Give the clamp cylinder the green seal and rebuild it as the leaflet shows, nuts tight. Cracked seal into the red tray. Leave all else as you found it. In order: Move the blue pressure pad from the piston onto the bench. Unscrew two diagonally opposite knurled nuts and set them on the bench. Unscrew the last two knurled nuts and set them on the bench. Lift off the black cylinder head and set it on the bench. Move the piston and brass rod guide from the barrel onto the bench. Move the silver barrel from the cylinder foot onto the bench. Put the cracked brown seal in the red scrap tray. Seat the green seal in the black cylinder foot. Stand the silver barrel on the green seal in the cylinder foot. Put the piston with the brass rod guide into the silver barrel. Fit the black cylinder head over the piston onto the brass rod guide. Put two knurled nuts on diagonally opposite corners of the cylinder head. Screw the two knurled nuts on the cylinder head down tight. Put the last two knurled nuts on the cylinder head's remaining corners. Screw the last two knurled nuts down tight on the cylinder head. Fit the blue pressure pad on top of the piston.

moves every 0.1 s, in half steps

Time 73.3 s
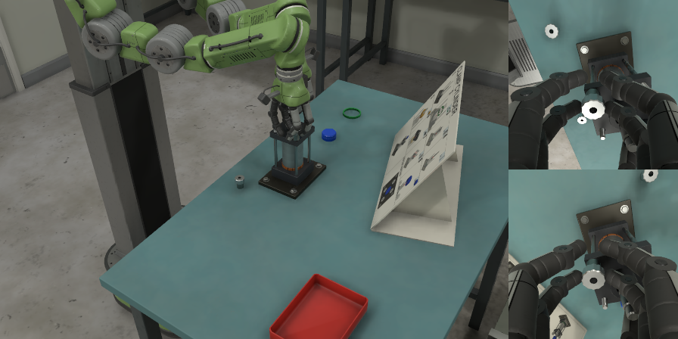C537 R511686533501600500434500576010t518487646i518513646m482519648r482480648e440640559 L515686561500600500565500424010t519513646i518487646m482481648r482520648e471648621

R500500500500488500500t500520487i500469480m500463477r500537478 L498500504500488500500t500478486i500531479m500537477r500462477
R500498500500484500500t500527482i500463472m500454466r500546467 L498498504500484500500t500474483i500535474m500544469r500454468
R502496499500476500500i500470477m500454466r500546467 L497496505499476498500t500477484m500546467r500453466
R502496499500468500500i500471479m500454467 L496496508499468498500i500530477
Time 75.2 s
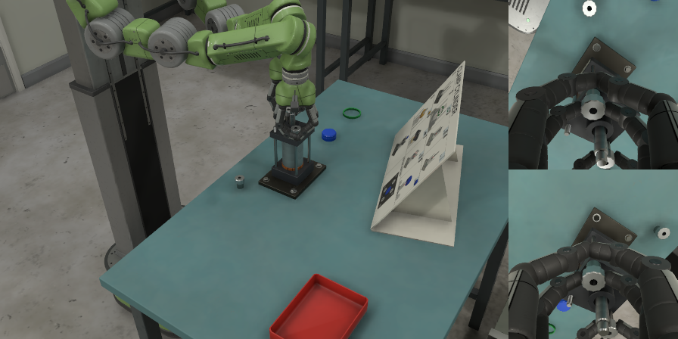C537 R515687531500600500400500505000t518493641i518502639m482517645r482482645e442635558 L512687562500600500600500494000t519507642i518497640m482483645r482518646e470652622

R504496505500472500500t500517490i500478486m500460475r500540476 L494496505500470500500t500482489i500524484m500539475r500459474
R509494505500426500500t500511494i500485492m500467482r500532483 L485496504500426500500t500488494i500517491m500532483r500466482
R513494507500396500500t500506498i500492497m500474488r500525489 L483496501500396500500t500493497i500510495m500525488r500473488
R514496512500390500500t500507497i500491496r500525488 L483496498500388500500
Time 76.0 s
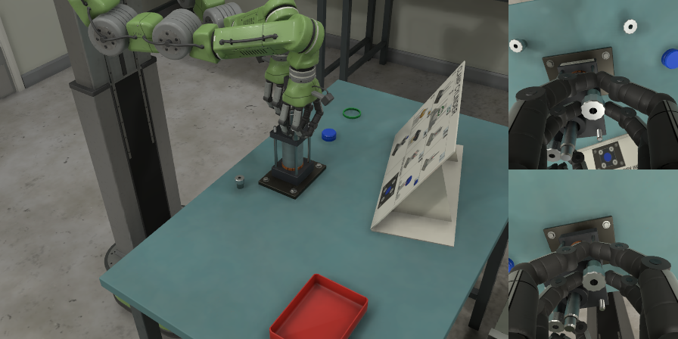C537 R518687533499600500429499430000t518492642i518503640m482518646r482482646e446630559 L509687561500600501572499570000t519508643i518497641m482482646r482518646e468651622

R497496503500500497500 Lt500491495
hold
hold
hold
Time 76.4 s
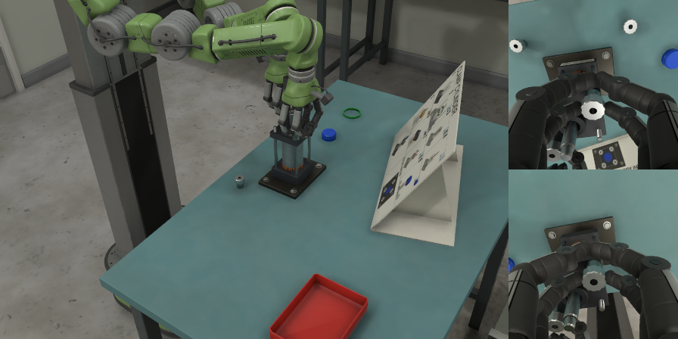C537 R518687533500600500429500430000t518492642i518503640m482518646r482482646e445631559 L509687561500600501572499569000t519508643i518497641m482482646r482518646e468651622

R498496504500494500500r500525488 L495496504500492500500t500492496
R502496509500456500500t500503498i500496498m500479491r500520492e507480499 L492496499500454500500t500496498i500505498m500520492r500479491
R503496513500430500500t500495502i500508504m500492498r500507498e508480501 L488496494499428498500t500505502i500493503m500508498r500491497
R498496504500484500500t500484504i500521506m500505501r500494501e506498498 L493498501497482500500t500516504i500479506m500494501r500505501
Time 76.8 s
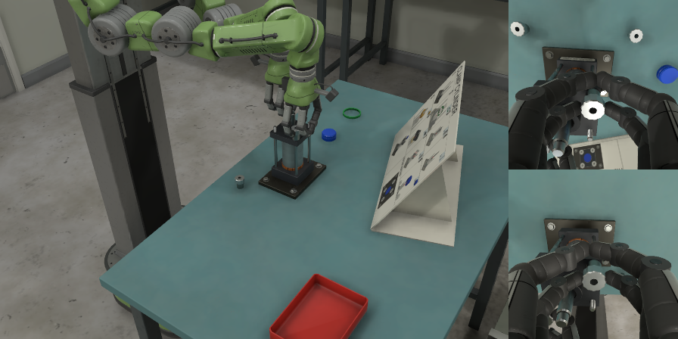C537 R519687534500600500451500413000t518490643i518504641m482519646r482482646e445629559 L508687560500600501550499587000t519509643i518496641m482482646r482519646e468651621

R491498495500564500500t500485504i500521506m500507501r500493501 L500498510498560501500t500516503i500479505m500493500r500507500
R485498491500604500500m500507500r500492501 L507498515500602500500t500511502m500492500r500507500
R482500491500612500500i500506501m500504500r500496501 L512498511500610500500i500494501m500496500r500504500
R482500494500612500500m500501500r500499500 L513498507500612500500m500499500r500501500
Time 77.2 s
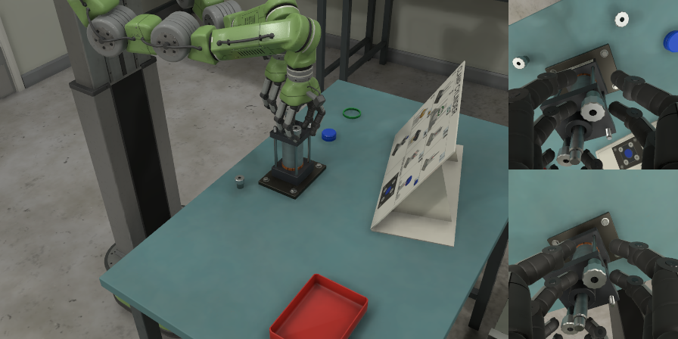C537 R517686532500600500410500457032t518476647i518524647m482526647r482474647e444633558 L509687562500600500590500543033t519525647i518476646m482474646r482526647e468649623

R482502497501610502500m500499500 L517498505500612500500
R480500501501610502500 L514500502500612500500r500499500
R481498505500612500500t500503500i500496500m500497500r500504500 L514498499499610498500t500497500i500503500m500502500r500497500
R482498509500612500500t500509500i500491500m500492500r500509500 L513498494499610498500t500491500i500509500m500508500r500492500
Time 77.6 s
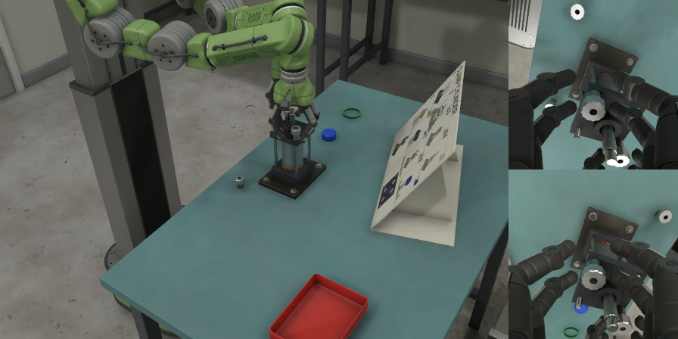C537 R513687532501600500407500537032t518476647i518524647m482525647r482475647e442639559 L513687562500600500593500463033t519524647i518476647m482475646r482525646e470645623

R483498511500602500500t500506500i500494500m500494500r500506500 L511496494499602498500t500489500i500511500m500511500r500488500
R491500508500562503500t500507498i500490497m500490497r500509497 L505498496499564498500t500494500i500505500m500510500r500495500
R497500503500514503500t500511495i500482493m500482493r500519492 L498498501500514500500t500499500m500501500
R503498497500456500500t500517491i500474487m500472487r500529486 L492500506502456499500t500496498i500507497m500508497r500491497
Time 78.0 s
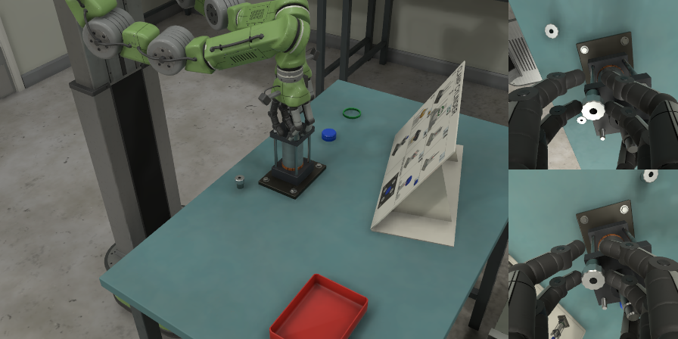C537 R512687533500600500434500575008t518487645i518511644m482519646r482481646e441641559 L515686561500600500566500425015t519515647i518484647m482481647r482520647e470642622

R508498494500412500500t500514493m500472486r500529486 L488500510502412499500t500489495i500517492m500517492r500480492
R512496493500392500500t500509496i500488493m500472487 L483498508500392500500t500483491i500525487m500527487r500471486
R513496494500390500500m500473487r500528487 L482498507500388500500t500486492i500520489m500528486r500470485
R514496499500390497500 L481498502500390500500t500490495i500515493r500471486
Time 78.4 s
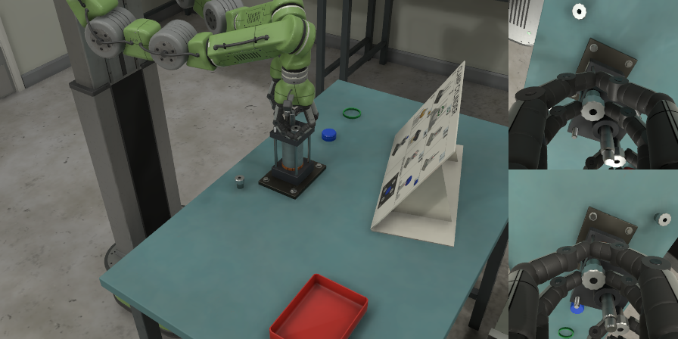C537 R514687532499600500401499513000t518493642i518503641m482518646r482482646e443636558 L512687563500600500599500487000t519507643i518496641m482482646r482518646e469646623

R514496502500388497500t500508496 L482498499500390500500i500514493
R515496506499390498500 L482496497500390500500t500490495
R513496510499390498500i500489494 L484498493500388500500m500527487
R512496511500388500500t500504498i500495497m500479491r500521491 L484498490500388500500t500495497i500507496m500521491r500478490
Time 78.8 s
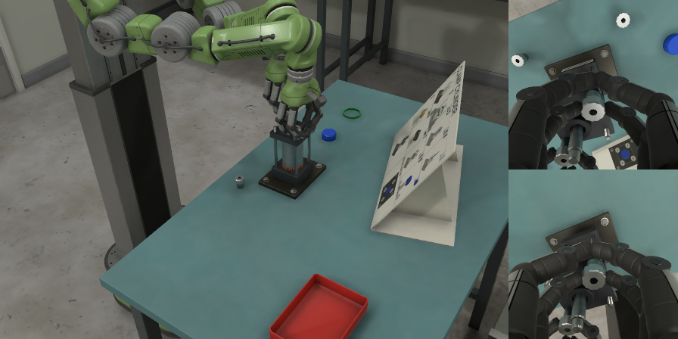C537 R518687533500600500423500437000t518493642i518503641m482518646r482482646e445632559 L509687562500600501577499564000t519507643i518496641m482482646r482518646e468651622

R509496511500404500500t500495502i500507503m500492497r500509497 L488496492498404501500t500504501i500495502m500509497r500490497
R501496504500480497500t500484504i500520505m500505500r500494500 L497498500498482501500t500516503i500481505m500495500r500504500
R492496493500562497500t500484504i500520505m500507501r500493501 L505498509500564500500t500517503i500480504m500493500r500507500
R487498490500604500500t500489502m500506500r500492500 L508498514500604500500i500485503m500492500r500507500
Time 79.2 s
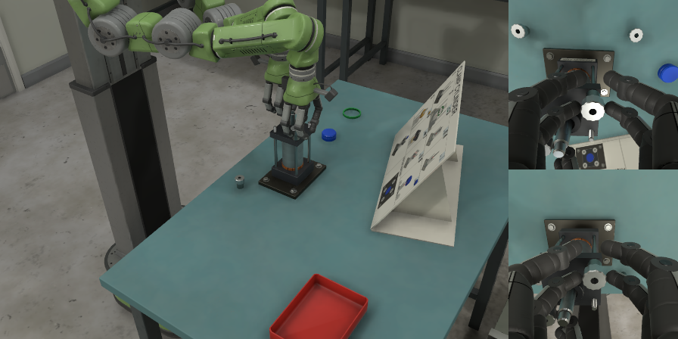C537 R518686533500600500436500424023t518479646i518519645m482522646r482478646e445631559 L508687561500600500565500576022t519521646i518482645m482478646r482522646e468651622

R482500491500614500500r500496501 L510498512500612500500i500493501m500495501
R482500494500614500500m500501500r500499500 L512498508500612500500m500499500r500501500
R480500498500612500500 L515498506500612500500m500501500
R481500502500610500500r500501500 L516498500500610500500
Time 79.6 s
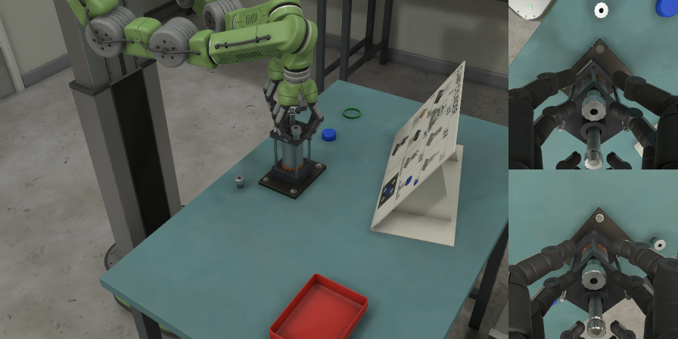C537 R515687531500600500400500497033t518475646i518525646m482526646r482474647e443636558 L511687563500600500600500503034t519525646i518476646m482474646r482526647e469647623

R481498505500610500500t500502500i500498500m500498500r500503500 L516498497499610498500t500498500i500502500m500502500r500497500
R482498509501612502500t500508500i500492500m500492500r500508500 L513498494499612498500t500492500i500508500m500507500r500492500
R485498510501604502500t500511500i500489500m500489500r500512500 L511498494500604500500t500489500i500511500m500511500r500488500
R491500508500564500500t500502499i500497499m500497499r500504499 L505498496500562500500t500498500i500504499m500504499r500496499
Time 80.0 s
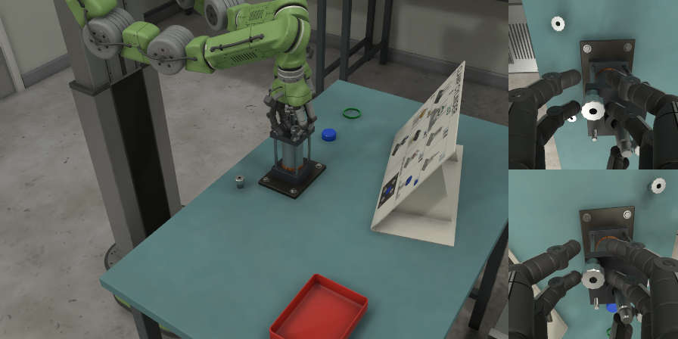C537 R512686533501600500422500563024t518480646i518520646m482521646r482479647e441641559 L514687562500600500578500437024t519520646i518480647m482479646r482521647e470642622

R497500503500514500500t500505497i500491496m500490496r500511495 L500498500499514498500t500495498i500511496m500512496r500488496
R503500497501456502500t500511494i500482492m500479491r500521490 L492498506499456498500t500489494i500519491m500522490r500477490
R508498494500412500500t500516493i500477489m500473488r500528487 L488498510500412500500t500483492i500523488m500528487r500471486
R511496494500392500500 L482498509500392500500t500489494i500516491
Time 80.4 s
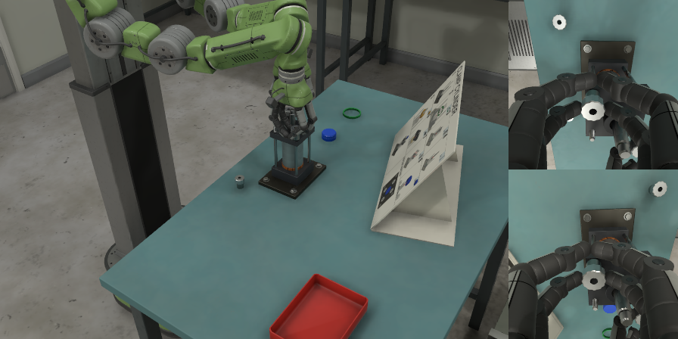C537 R513687532500600500414500551000t518492642i518504640m482518646r482482645e442640559 L514687562500600500586500449000t519509642i518497640m482482646r482518646e470644623

R513496497500388500500t500507497i500490495m500474488 L481498508500390500500t500493497i500510495
R514496502499390498500 L480498503500390500500
R514496504499390498500r500526488e512468498 L482496499500390500500
R513496507499390498500 L482496497500390500500
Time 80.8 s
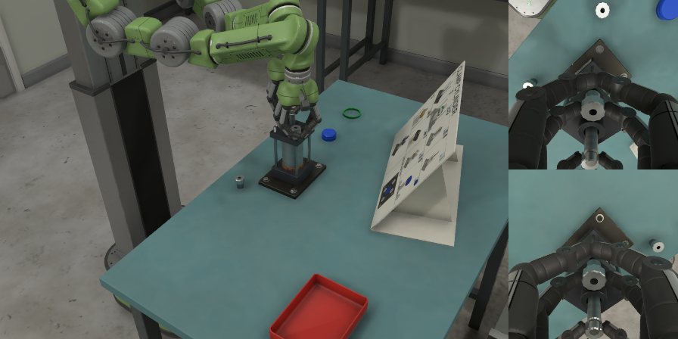C537 R516687532499600500404500472000t518492642i518504640m482518645r482482645e444634558 L510687562501600500596499527000t519509642i518498640m482482646r482518646e468648623

R513496510502390499500 L482498494500390500500i500509495m500526488r500473487
R510496512502388499500t500503499i500496498m500480492r500520492 L484498490500390500500t500497499i500504499m500520492r500479491
R507496512499404498500t500494503i500508504m500492498r500507498 L488498489498404501500t500505503i500491504m500507498r500492498
R498496504499480498500t500484505i500520506m500505501r500494501 L494496499498480501500t500515504i500479506m500494501r500505500
